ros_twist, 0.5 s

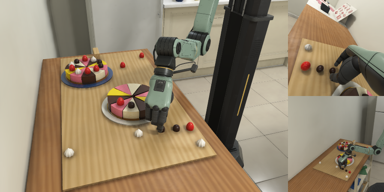R 502 460 41, 0 0 -100, 56 83 0, 18, tips 20 30 149, 20 81 150, 8 52 89, -14 48 79. Base. Camera 753 1066 579, -25 -80 -55, -96 29 1

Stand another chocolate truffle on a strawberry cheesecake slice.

twist: {linear: {x: 0.001, y: 0.001, z: -0.021}, angular: {x: 0.00, y: 0.00, z: 0.00}}
gripper: {position: 0.009}
thumb: {thumb_x: 0.001, thumb_y: 0.002, thumb_z: 0.000}
index: {index_x: 0.002, index_y: -0.015, index_z: 0.000}
middle: {middle_x: 0.000, middle_y: 0.000, middle_z: 0.000}
ring: {ring_x: 0.000, ring_y: 0.000, ring_z: 0.000}
cmd_vel: {linear: {x: 0.000, y: 0.000}, angular: {z: 0.000}}
